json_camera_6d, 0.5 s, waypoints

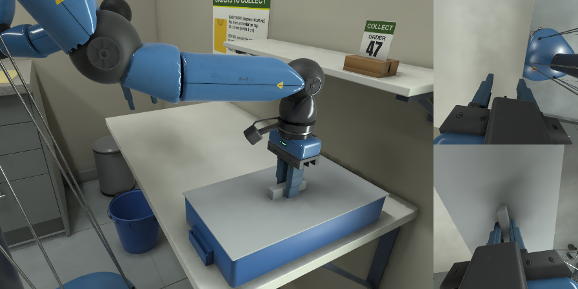R 146 89 620, -1 90 44, 47 39 -79, 18. L -198 -114 804, 21 92 32, -91 31 -29, 50. Base. Camera 1257, 1 -90 -44
{"right": {"position": [0.146, 0.089, 0.620], "rotation": [0.882, -0.201, 0.426, 0.471, 0.390, -0.791], "gripper": 0.018}, "left": {"position": [-0.198, -0.114, 0.804], "rotation": [0.365, 0.230, -0.902, -0.906, 0.311, -0.287], "gripper": 0.050}, "base": [0.000, 0.000, 0.000]}

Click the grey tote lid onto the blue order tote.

{"right": {"position": [0.146, 0.086, 0.620], "rotation": [0.882, -0.200, 0.426, 0.471, 0.391, -0.791], "gripper": 0.008}, "left": {"position": [-0.197, -0.114, 0.805], "rotation": [0.365, 0.230, -0.902, -0.906, 0.310, -0.288], "gripper": 0.050}, "base": [0.000, 0.000, 0.000]}
